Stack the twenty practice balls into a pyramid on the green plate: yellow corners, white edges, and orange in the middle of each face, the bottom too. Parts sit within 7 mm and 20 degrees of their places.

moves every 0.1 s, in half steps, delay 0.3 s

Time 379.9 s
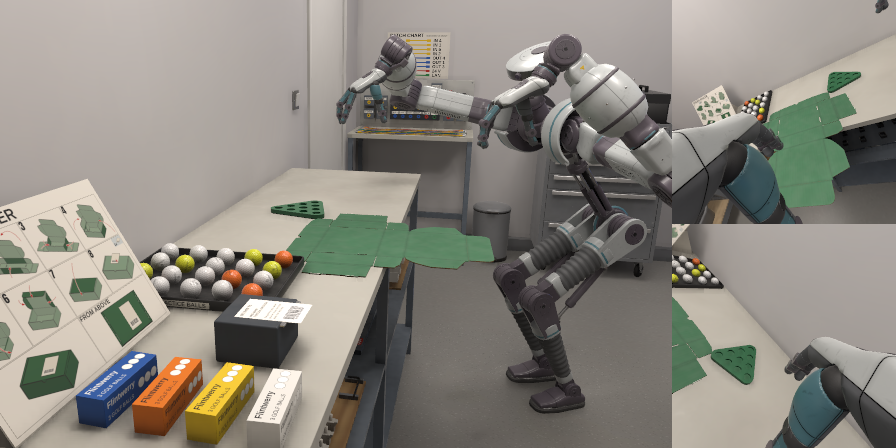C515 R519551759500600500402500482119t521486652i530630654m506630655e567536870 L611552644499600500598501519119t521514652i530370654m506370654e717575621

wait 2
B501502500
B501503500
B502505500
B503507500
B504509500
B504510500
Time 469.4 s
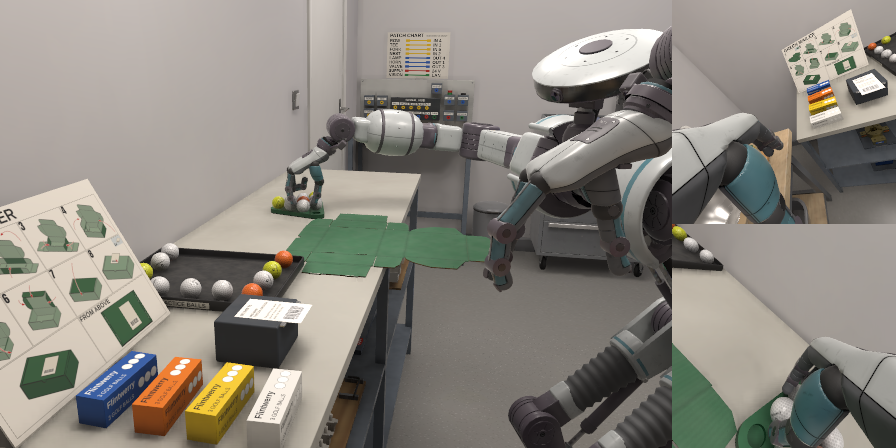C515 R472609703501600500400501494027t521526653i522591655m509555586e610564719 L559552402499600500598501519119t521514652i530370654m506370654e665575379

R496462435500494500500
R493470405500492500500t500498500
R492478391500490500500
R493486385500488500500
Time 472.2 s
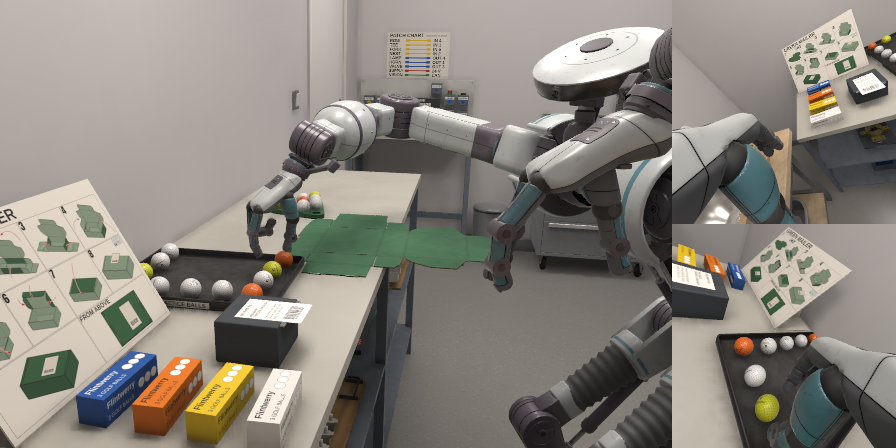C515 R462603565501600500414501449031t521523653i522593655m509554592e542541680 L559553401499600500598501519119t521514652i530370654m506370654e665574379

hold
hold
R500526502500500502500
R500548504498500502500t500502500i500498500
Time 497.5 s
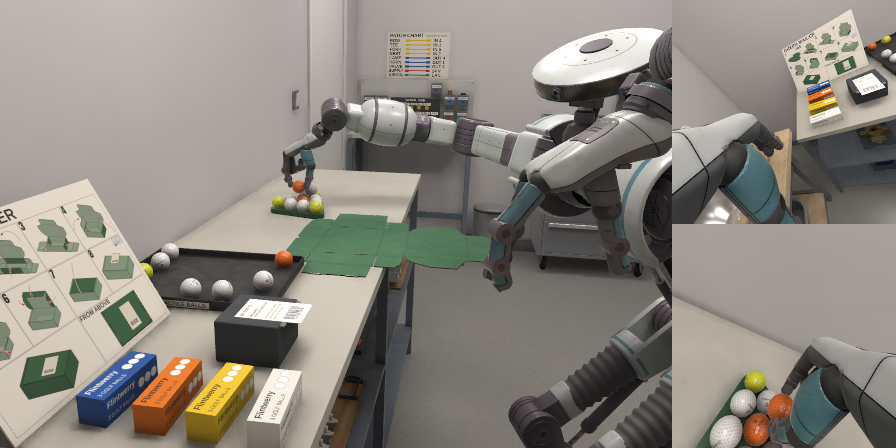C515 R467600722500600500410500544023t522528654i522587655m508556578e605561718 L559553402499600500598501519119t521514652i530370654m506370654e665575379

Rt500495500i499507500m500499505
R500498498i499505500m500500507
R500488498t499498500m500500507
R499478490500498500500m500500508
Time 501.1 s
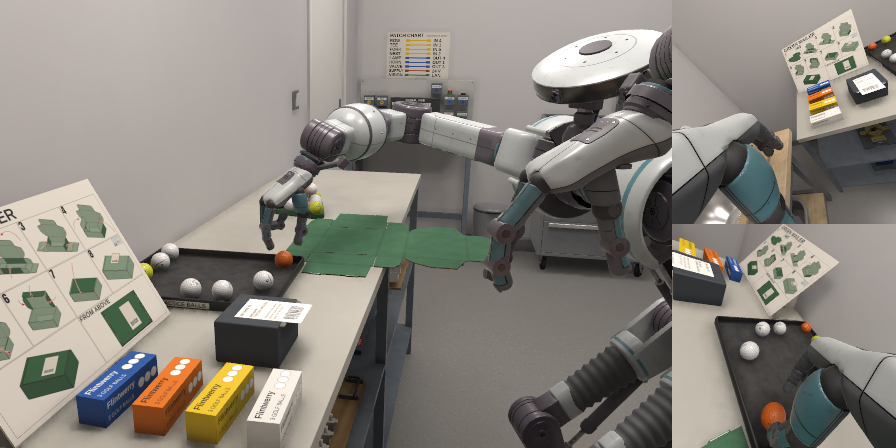C515 R468603580501600500413501450031t521523654i521593655m509554593e552547691 L559553401499600500598501519119t521514652i530370654m506370654e665575379

R495542506
R497546506
R498530504t500503500i501496500
R500518502t500506500i501493500
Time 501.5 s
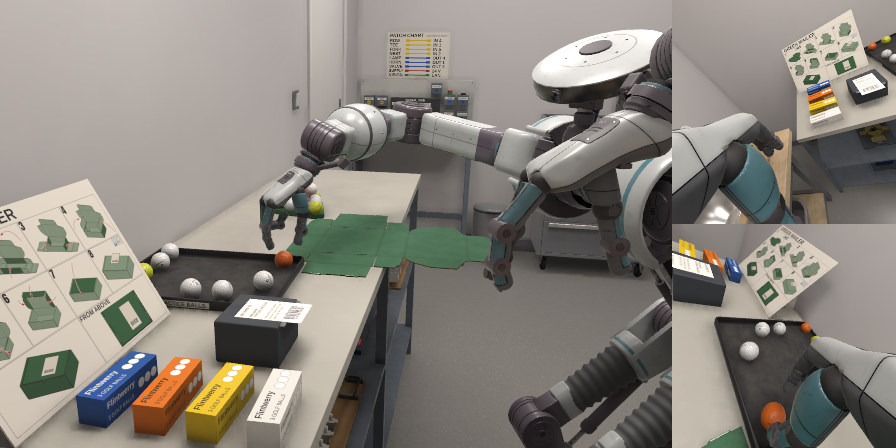C515 R468604580500600500413500450031t521523654i521593655m509554593e552547691 L560552401499600500598501519119t521514652i530370654m506370654e665575379

R500512500t500509500i501493500
Rt500505500i501493500
R500502500502500500500t500500499i500497499
Rt500504499i500494499m500500499
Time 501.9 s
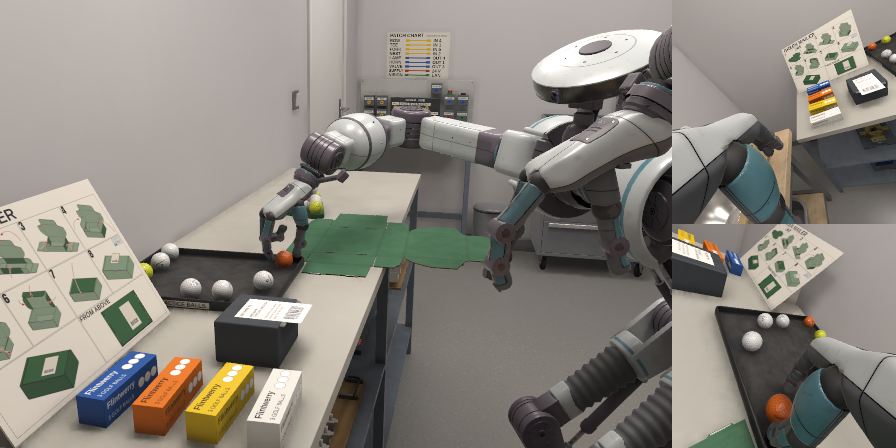C515 R467611581500600499413500450026t521525654i522590655m509554593e552550692 L559552402499600500598501519119t521514652i530370654m506370654e665575379

R500500500t501509498i501491498m500499496
R500486500t501512498i501489498
R501474506m500500496e505488507
R503460530i502489498m500500496e524488518
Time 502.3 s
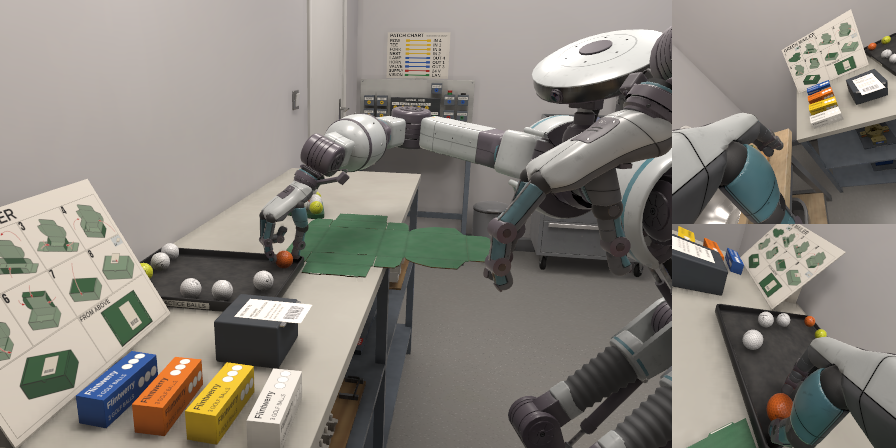C515 R467612581500600500413500450022t521528653i522586655m509555593e552550692 L559552402499600500598501519119t521514652i530370654m506370654e665575379

R505456559m500500496e543494534
R506460587m500500496e560500546
R506468603e570506551
R508476611t501512498m500500496e576510551
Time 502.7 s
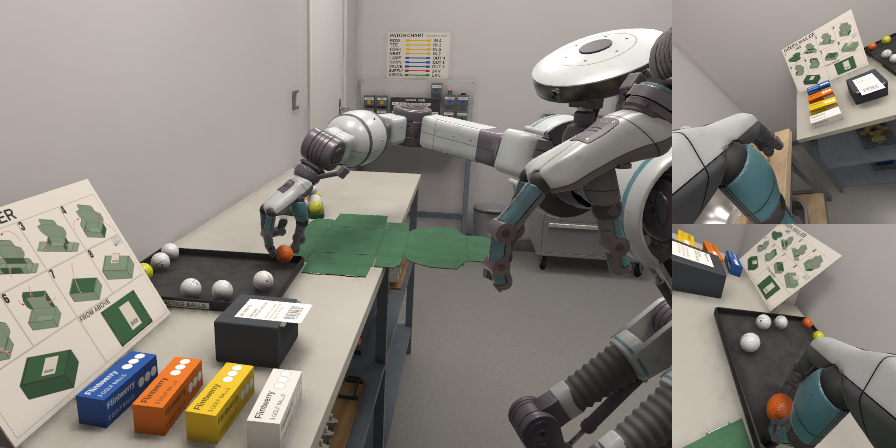C515 R467607583499600500413500450021t521529653i523585655m509554587e554549693 L559552401499600500598501519119t521514652i530370654m506370654e665575379

R508480611
R508480609m500500497
R508482609t501511498m500501498
R508484611
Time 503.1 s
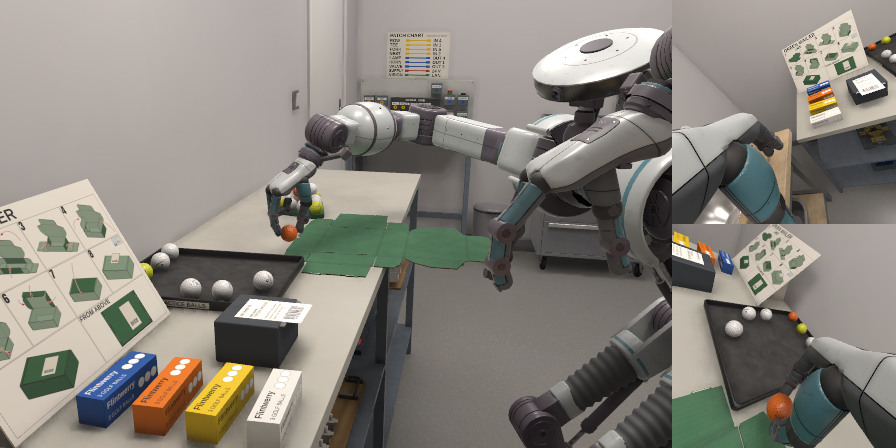C515 R469601603499600500413499450021t521529653i523585655m509554583e567550703 L559552402499600500598501519119t521514652i530370654m506370654e665575379

R507486613500502500500
R508486611
R508488611
R508488611
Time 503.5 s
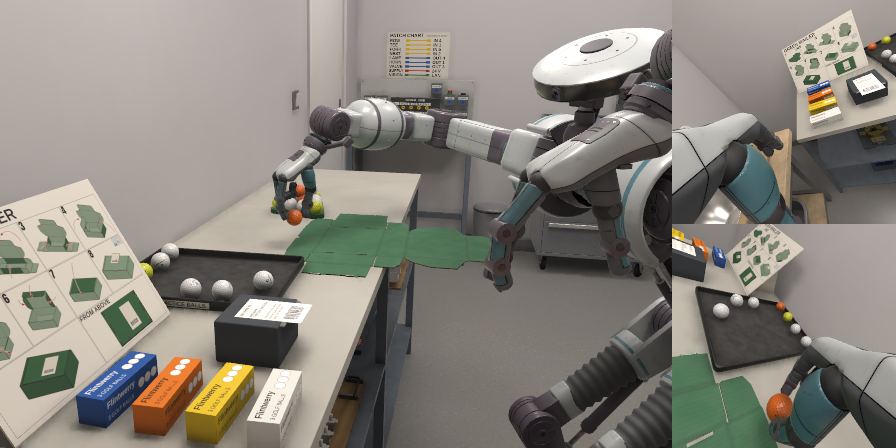C515 R471597625499600500413500450021t521529653i523585655m509555580e581554710 L559553402499600500598501519119t521514652i530370654m506370654e665575379

R507490613
R508490611
R508490611
R508490611
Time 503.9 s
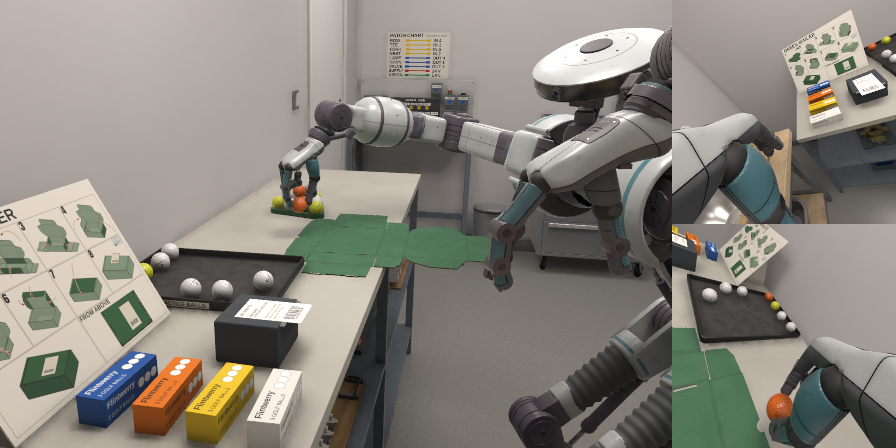C515 R473594648499600500413499451021t521529653i523585655m509555579e593557715 L559552402499600500598501519119t521514652i530370654m506370654e665575379

R507492613
R507494613e528510507
R508492611502502500500e520512504
R508492611e514510503 Le498500502
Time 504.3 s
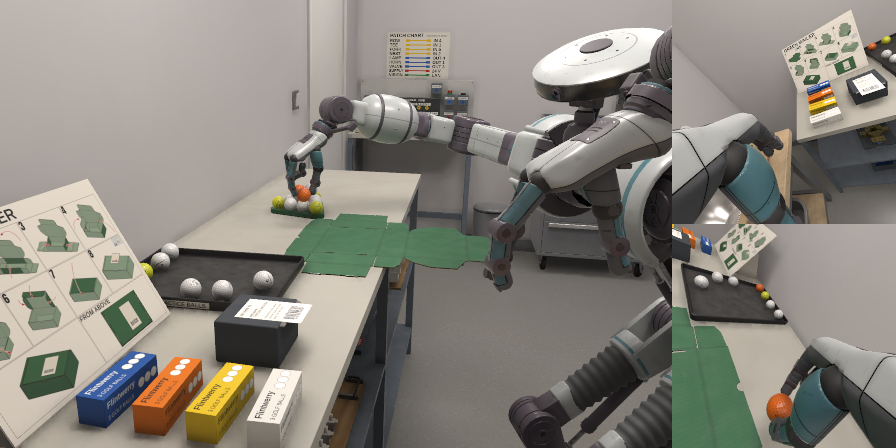C515 R474592670499600499413499451021t521529653i523585655m509555579e602559718 L559552402499600500598501519119t521514652i530370654m506370654e665575379

R508492611e510506503
R505496613
R508504609
R504500581
